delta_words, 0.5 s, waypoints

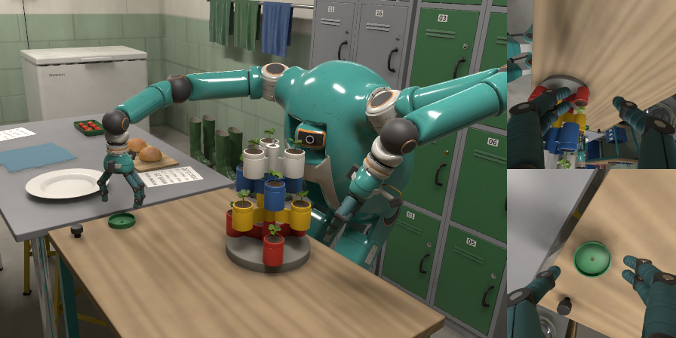R -369 602 1315, 1 100 0, 96 -1 -27, 91, tips 0 -55 146, 12 54 147, -12 53 147. L 203 474 960, -38 90 21, -48 0 -88, 61, tips 0 40 146, 12 -39 147, -12 -39 147. Base. Camera 675, 1 35 94, 100 -3 0

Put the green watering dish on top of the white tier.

R down 49 tipaway 0 close 18t500512500i500493500m500492500 L right 0 open 1t500501500i500500500m500499500
